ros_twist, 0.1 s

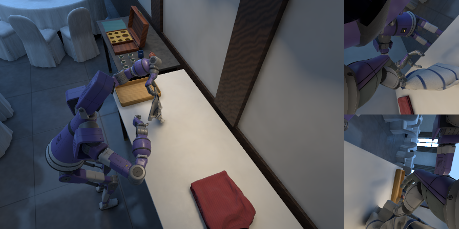R 435 17 144, 66 53 -53, -63 78 0, 60, tips 15 9 124, 21 84 125, 4 84 125, -13 85 121. L 552 79 335, 25 -61 -75, 95 30 7, 0, tips 14 -43 124, 22 -50 125, 9 -54 126, -13 -47 121. Base. Camera 198 -1021 1416, 27 61 -75, 93 -37 4

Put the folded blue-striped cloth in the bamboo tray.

right_twist: {linear: {x: 0.046, y: 0.069, z: -0.043}, angular: {x: 0.08, y: -0.01, z: -0.33}}
right_gripper: {position: 0.060}
right_thumb: {thumb_x: 0.000, thumb_y: 0.000, thumb_z: 0.000}
right_index: {index_x: 0.000, index_y: 0.000, index_z: 0.000}
right_middle: {middle_x: 0.000, middle_y: 0.000, middle_z: 0.000}
right_ring: {ring_x: 0.000, ring_y: 0.000, ring_z: 0.000}
left_twist: {linear: {x: 0.000, y: 0.000, z: 0.000}, angular: {x: 0.00, y: 0.00, z: 0.00}}
left_gripper: {position: 0.000}
left_thumb: {thumb_x: 0.000, thumb_y: 0.000, thumb_z: 0.000}
left_index: {index_x: 0.000, index_y: 0.000, index_z: 0.000}
left_middle: {middle_x: 0.000, middle_y: 0.000, middle_z: 0.000}
left_ring: {ring_x: 0.000, ring_y: 0.000, ring_z: 0.000}
cmd_vel: {linear: {x: 0.000, y: 0.000}, angular: {z: 0.00}}
